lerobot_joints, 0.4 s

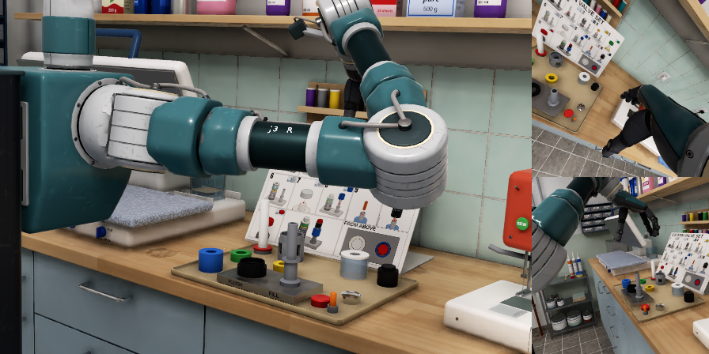R joints 81 73 -44 123 -99 98 -136, 451 -269 335, 0 0 -100, 100 0 0, 96, tips 15 -12 123, 21 106 124, 4 106 125, -13 107 122, -28 104 102. Torso joints 757. Base. Camera -587 -895 469, 77 62 -17, 63 -77 4
{"j1.pos": 81.4, "j2.pos": 73.1, "j3.pos": -43.7, "j4.pos": 123.2, "j5.pos": -99.2, "j6.pos": 98.1, "j7.pos": -135.7, "grip.pos": 100, "thumb_x.pos": 14.9, "thumb_y.pos": -12.0, "thumb_z.pos": 123.1, "index_x.pos": 21.1, "index_y.pos": 105.6, "index_z.pos": 124.2, "middle_x.pos": 3.9, "middle_y.pos": 106.3, "middle_z.pos": 125.3, "ring_x.pos": -12.6, "ring_y.pos": 106.7, "ring_z.pos": 121.6, "little_x.pos": -28.2, "little_y.pos": 104.4, "little_z.pos": 102.2, "t1.pos": 757.1, "forward.pos": 0.0, "left.pos": 0.0, "turn_left.pos": 0.0}

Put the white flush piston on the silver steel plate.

{"j1.pos": 81.3, "j2.pos": 73.4, "j3.pos": -43.6, "j4.pos": 123.3, "j5.pos": -99.0, "j6.pos": 98.1, "j7.pos": -135.8, "grip.pos": 100, "thumb_x.pos": 14.9, "thumb_y.pos": -12.0, "thumb_z.pos": 123.1, "index_x.pos": 21.1, "index_y.pos": 105.6, "index_z.pos": 124.3, "middle_x.pos": 3.9, "middle_y.pos": 106.3, "middle_z.pos": 125.3, "ring_x.pos": -12.6, "ring_y.pos": 106.7, "ring_z.pos": 121.6, "little_x.pos": -28.2, "little_y.pos": 104.3, "little_z.pos": 102.2, "t1.pos": 757.1, "forward.pos": 11.2, "left.pos": -0.8, "turn_left.pos": 1.3}
